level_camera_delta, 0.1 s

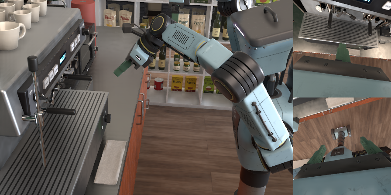R 107 376 1245, -1 100 0, 8 0 100, 110. L -71 482 1085, -66 74 13, 17 -3 99, 0. Camera 1909, 2 47 88, 100 -4 0

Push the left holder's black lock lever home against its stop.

R500500500 L462516522503502519501
